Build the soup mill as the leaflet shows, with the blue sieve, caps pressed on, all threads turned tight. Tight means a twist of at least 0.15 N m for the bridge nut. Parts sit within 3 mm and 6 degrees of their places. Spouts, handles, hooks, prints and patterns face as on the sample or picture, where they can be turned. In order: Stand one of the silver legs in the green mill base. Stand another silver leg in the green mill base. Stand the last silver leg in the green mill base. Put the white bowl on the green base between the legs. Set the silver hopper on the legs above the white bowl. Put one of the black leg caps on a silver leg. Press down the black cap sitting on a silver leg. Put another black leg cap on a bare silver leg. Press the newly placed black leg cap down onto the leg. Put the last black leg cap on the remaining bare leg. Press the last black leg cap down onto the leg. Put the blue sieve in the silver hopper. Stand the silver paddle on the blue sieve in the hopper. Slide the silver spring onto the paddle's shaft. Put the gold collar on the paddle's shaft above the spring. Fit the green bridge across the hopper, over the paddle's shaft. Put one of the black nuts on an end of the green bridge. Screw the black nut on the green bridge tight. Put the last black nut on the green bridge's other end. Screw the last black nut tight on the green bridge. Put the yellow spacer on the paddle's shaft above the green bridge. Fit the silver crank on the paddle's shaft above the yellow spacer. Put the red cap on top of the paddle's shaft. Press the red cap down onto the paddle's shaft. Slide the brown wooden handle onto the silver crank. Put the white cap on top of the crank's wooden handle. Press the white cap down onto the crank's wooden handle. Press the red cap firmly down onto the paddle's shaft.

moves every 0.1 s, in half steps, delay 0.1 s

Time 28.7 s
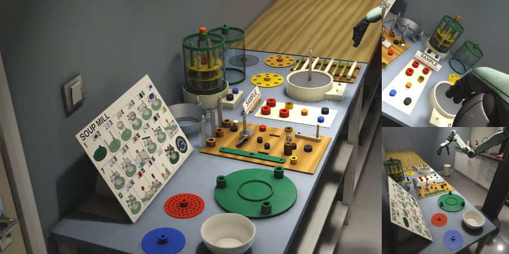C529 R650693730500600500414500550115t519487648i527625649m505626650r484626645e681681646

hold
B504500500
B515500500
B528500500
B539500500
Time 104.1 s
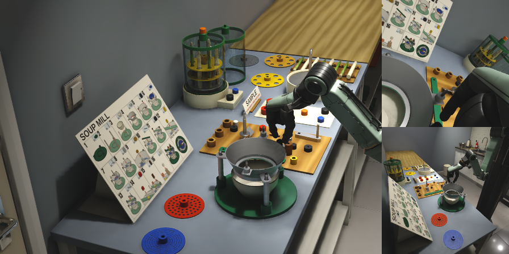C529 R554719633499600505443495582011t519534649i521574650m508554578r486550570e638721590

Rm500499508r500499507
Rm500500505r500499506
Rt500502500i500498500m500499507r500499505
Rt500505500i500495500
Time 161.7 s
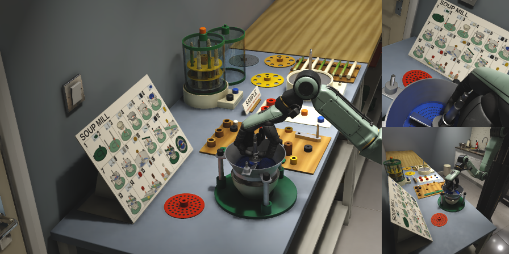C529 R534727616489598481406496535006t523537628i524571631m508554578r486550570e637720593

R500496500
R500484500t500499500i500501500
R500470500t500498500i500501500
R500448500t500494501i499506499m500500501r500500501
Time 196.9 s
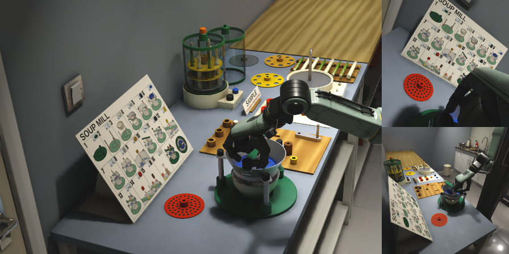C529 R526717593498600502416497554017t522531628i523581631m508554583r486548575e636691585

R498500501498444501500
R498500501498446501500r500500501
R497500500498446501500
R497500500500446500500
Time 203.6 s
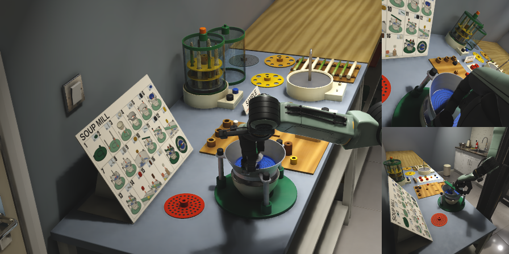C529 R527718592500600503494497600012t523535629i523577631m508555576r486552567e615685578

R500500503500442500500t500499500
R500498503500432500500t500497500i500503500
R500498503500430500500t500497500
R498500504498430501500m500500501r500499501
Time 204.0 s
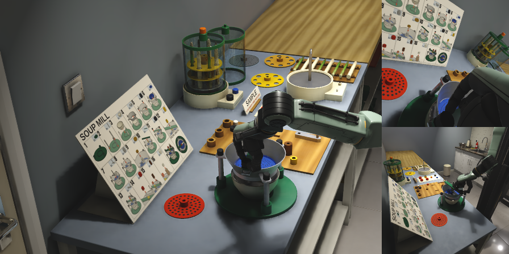C529 R527718593499600503458497591014t523533629i523578631m508555576r486552567e624688581

R497500502500430503500t500501500m500499506r500498506
R498500501500434503500m500498509r500497508
R498500501498440501500m500498509r500497508
R498500501498442501500m500499508r500499507
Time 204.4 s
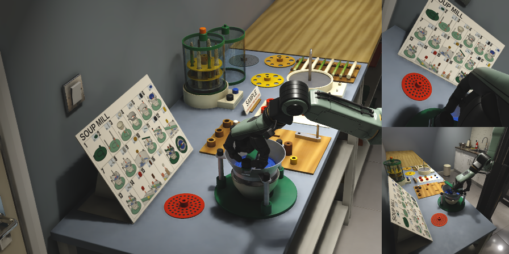C529 R526718593498600502418497557016t523532629i523580631m508553581r486550572e636691585

R498500501498444501500r500500505
R497500500498444501500
R497500500498446501500
R498500501500446500500m500500501
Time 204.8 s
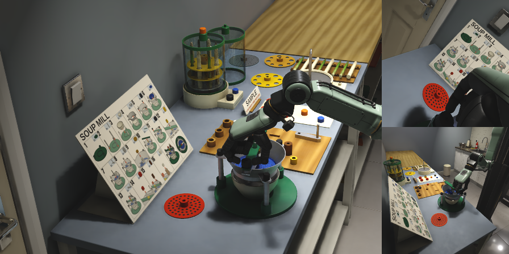C529 R526718593497600500401497516015t523532629i523580631m508552589r486549579e638691587

R498500501500444500500
R497500500500442500500
R497500500500440500500
R497500500498438501500
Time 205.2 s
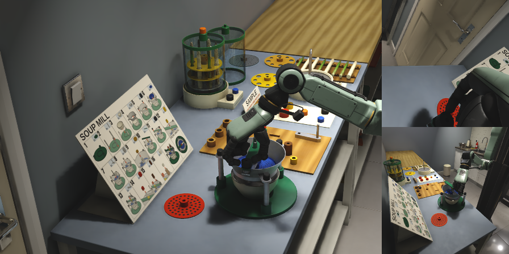C529 R526718593497600500404497473015t523533629i523580631m508552590r486549579e634690590

R499500498499434498500
R499500498499432498500
R497500500499430498500
R499500498499428498500
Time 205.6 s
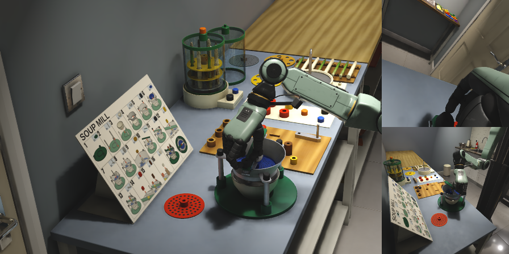C529 R525718592498600498429497430015t523532629i523580631m508552590r486549579e623687595

R499500498500434500500
R499500498500460500500
R500498497500486497500
R502498499
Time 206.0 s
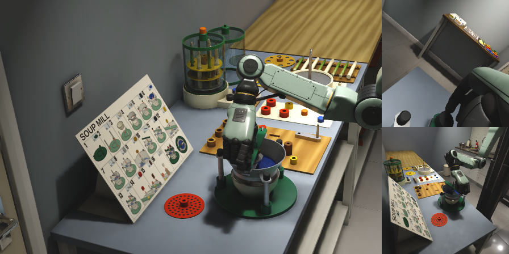C529 R525718592498600497467497406015t523532629i523580631m508552590r486549579e611682599

hold
hold
hold
R500504500t499504500i500496500
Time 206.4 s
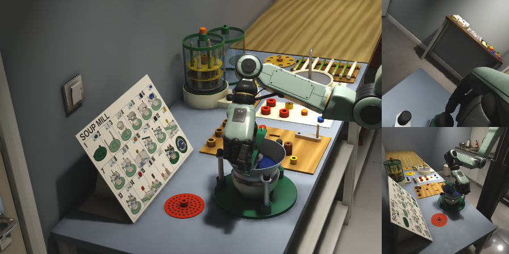C529 R525717592499600497468497405015t523532629i523580631m508552590r486549579e610682600

R500506500t499505500i500494500
Rt500505500
Rt500500499i500498499
Rt501504498i501495497m500500497r500500498
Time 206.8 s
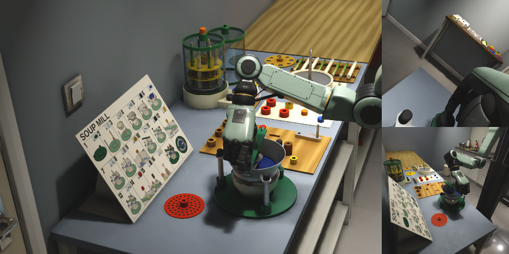C529 R525718592499600497468497405011t522535629i523577632m508552590r486549579e610682599

R500502500500506500500t501508496i502491495m500499496r500500496
R501500502500532500500t501510496i502490495
R501500502500558500500t501511496i502489496m500500496r500500497
R504498502501570502500m500500496r500500497
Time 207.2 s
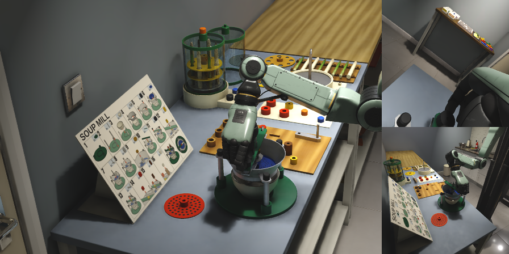C529 R525718592499600497452497412009t522536628i524576630m508551586r486549576e613683599

R504498502501572502500m500500496r500500497
R501500502500570503500m500500496r500501497
R500500500500568503500m500500496r500501497
R501500502500564500500
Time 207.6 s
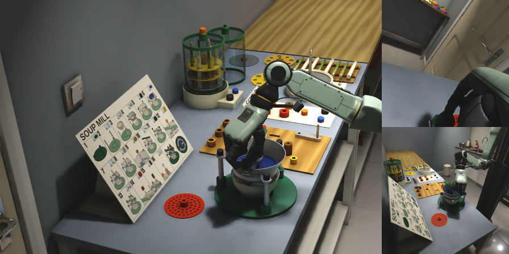C529 R525718593498600498414497450009t521536628i524576631m508552581r486549572e627689593

R503500500500562500500m500501497r500501497
R503500500501560502500
R503500500503556500500
R503500500502554499500m500501498r500501498
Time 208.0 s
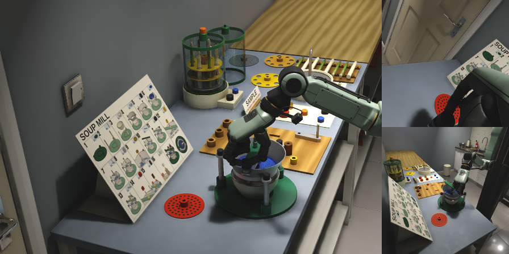C529 R526718593497600499400497495009t521536628i524576631m508553577r486550569e637691589

R500500500500554500500
R502500499500554500500
R503500500500556500500
R502500499502558499500
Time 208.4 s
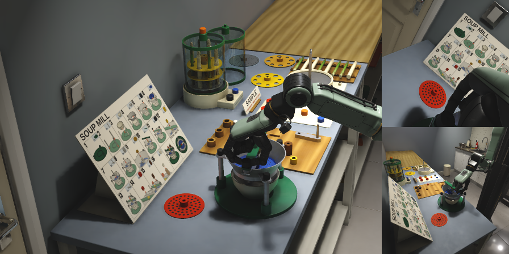C529 R526718593497600500407497536009t521536628i524576631m508554575r486551567e639691587

R502500499502560499500
R502500499500562500500
R502500499500566500500
R502500499502570499500
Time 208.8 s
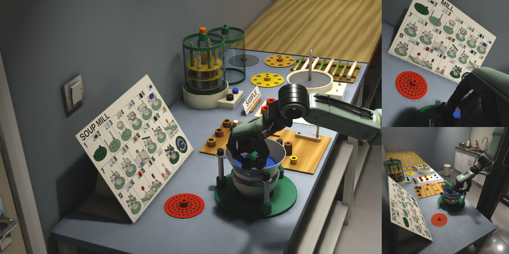C529 R527718593497600502434497575009t521536628i524576631m508554575r486551567e634690584

R502500499502570499500
R500500497499570498500
R500500497499566498500
R502498499500542497500
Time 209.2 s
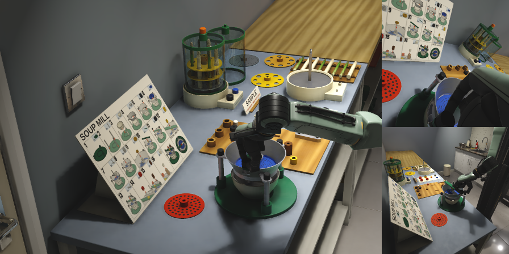C529 R527718592499600503482497598009t521536628i524575631m508554575r486551567e620687580

hold
hold
Rt503510496
hold
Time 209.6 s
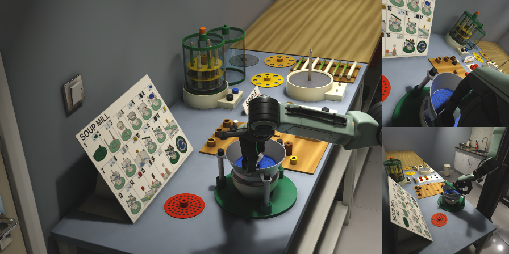C529 R527718592500600503494497600010t521536628i524575631m508554575r486551567e615685578

hold
R498500501t502508497i501492497
Rt500503499i500497499
Rt499500500i500501500
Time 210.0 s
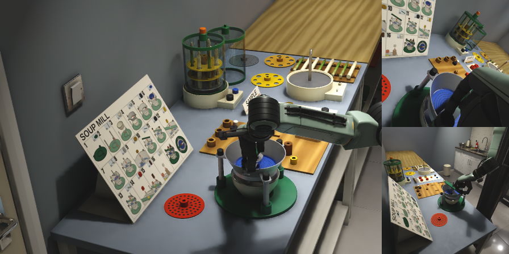C529 R527718592500600503494497600010t523536628i524576631m508554575r486551567e615685578

R500500500500494500500t499499500
R500500500500470500500t500499500
R500500503498442501500t500498500i500500499
R501498504498430501500t500496500i500502499
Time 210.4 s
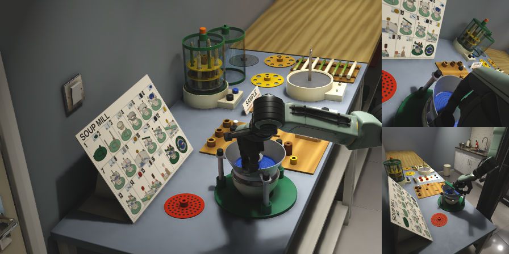C529 R527718592500600503478497597012t522534629i524577631m508554575r486551567e617686579

R501498504501430502500i500503500
R500500503500430503500
R496500501498432501500t500501500m500499506r500498505
R496500501500434500500i499501500m500498509r500497507
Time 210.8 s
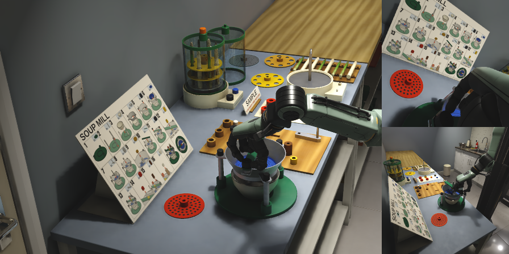C529 R527718593498600502430497572017t522530629i524580631m508554575r486551567e631690583

R498500501498438501500m500498509r500497508
R498500501498442501500m500500508r500499507
R498500501500444503500r500500505
R497500500500446503500m500501504r500500504
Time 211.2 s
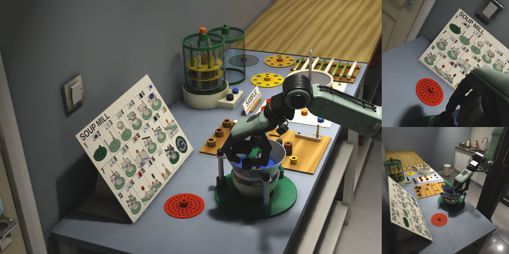C529 R526718593498600501405497532015t522532629i523581631m508552587r486548577e638691586

R497500500498446501500r500500502
R498500501499446498500
R498500501500444500500
R497500500498442501500
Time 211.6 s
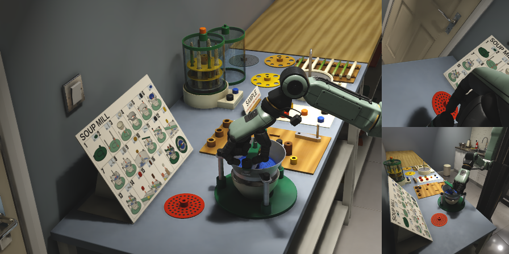C529 R526718593497600500401497490015t522532629i523581631m508552589r486548579e637691588

R497500500497440500500
R499500498499436498500
R499500498500434500500
R497500500500432500500
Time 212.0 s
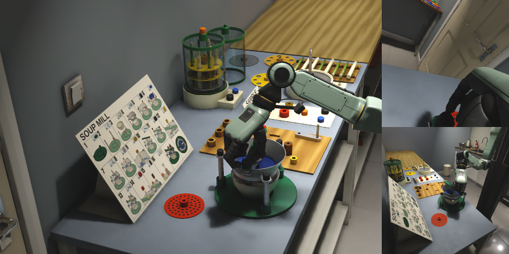C529 R525718592497600498416497445015t522532629i523581631m508552589r486548579e630689592

R497500500499430498500
R498500497499428498500
R499500498502434499500
R499498498502460499500
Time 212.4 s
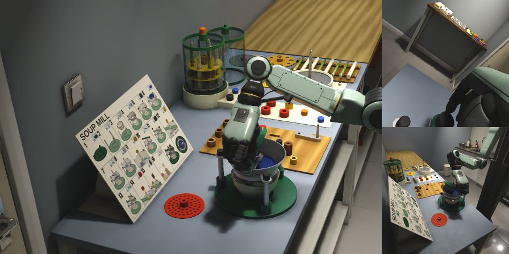C529 R525718592498600497457496410015t522532629i523581631m508552589r486548579e616685598

R500498497499486498500
hold
hold
hold
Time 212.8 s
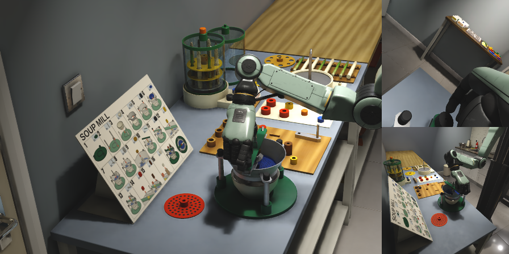C529 R525718592499600497468497405015t522532629i523581631m508552589r486548579e610682599

hold
R500504500t500503500i500496500
Rt501505500i501495500
R501502502t501503500i501495500
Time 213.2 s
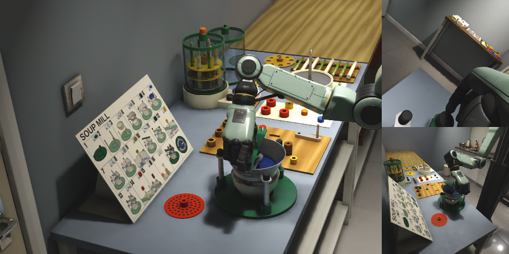C529 R525718592499600497468497405014t522533629i523579631m508552589r486548579e610682599

Rt500498500i501495500
Rt500500499i500497499
R499502498502506499500t501505498i501494497m500500497r500501497
R500500500502532499500t501511496i501492495m500499496r500500496
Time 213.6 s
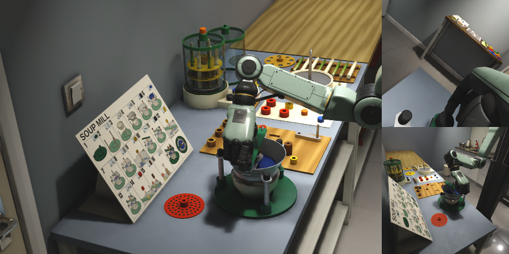C529 R525718592499600497467497406012t522533629i524576631m508552589r486548579e610682600

R502500503500558500500t501511496i502491495
R504500502498570501500t501512496i502490496m500500496r500500497
R503498500501572502500m500500496r500500497
R503498500501570502500m500500496r500500497
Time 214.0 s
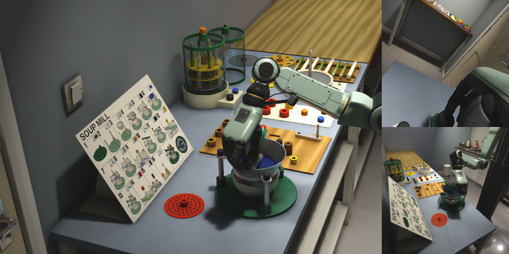C529 R525718592499600497430497429009t522535628i524575630m508552584r486548575e620686596

R501500502501568502500m500500496r500501497
R501500502500564500500t502510496m500500496r500501497
R503500500500562500500
R503500500501560502500m500501497r500501497
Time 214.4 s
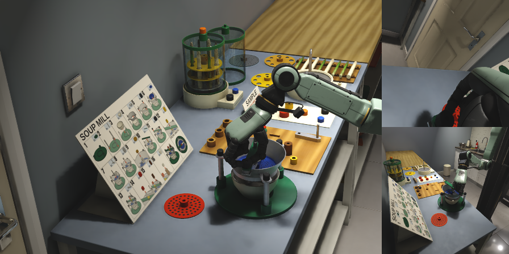C529 R526718593498600498404498472009t521536628i524575630m508552579r486549571e633690591

R502500499501556502500
R502500499501556502500
R502500499503556500500m500501498r500502498
R502500499502554499500
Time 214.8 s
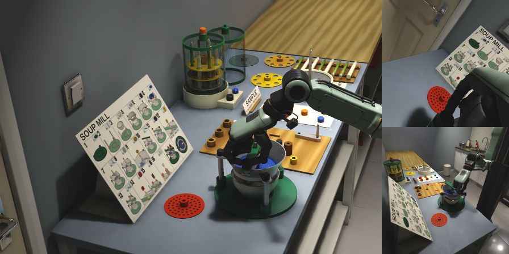C529 R526718593497600500401497516009t522536628i524575630m508553577r486550568e639691588

R502500499500554500500
R502500499500558500500
R502500499502560499500
R500500497502564499500
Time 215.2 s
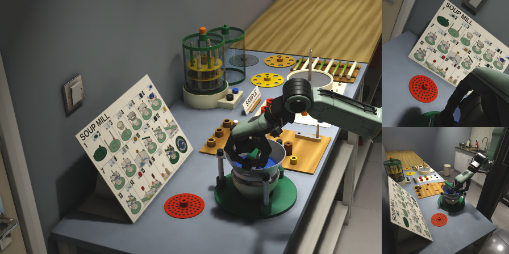C529 R527718593497600501417497556010t522536628i524575630m508554575r486552567e638691586

R500500497502568499500
R500500497502570499500
R500500497500570497500
R500500497499572498500
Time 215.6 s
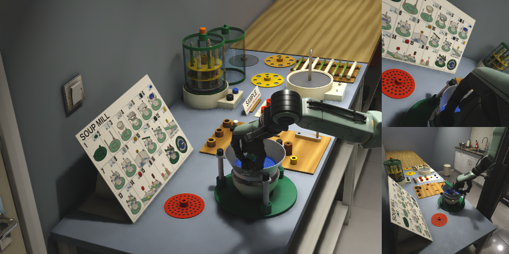C529 R527718593498600502456497590009t522536628i524575630m508554575r486552567e628689582

R500498497499568498500
R500498497500542497500
hold
hold
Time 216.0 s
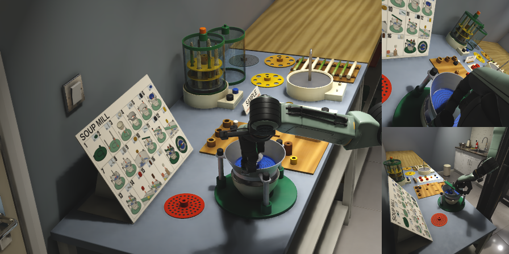C529 R527718592499600503494497600009t522536628i524575630m508554575r486552567e615685579

hold
hold
Rt503510496
Rt502506498i501494498
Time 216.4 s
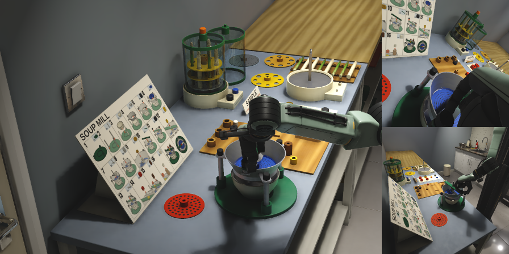C529 R527718592500600503494497600010t522536628i524575630m508554575r486552567e615685578

Rt500501500i500499500
R501500502t499500500i500501500
Rt499499500
R500500500500486500500t500499499i500500499
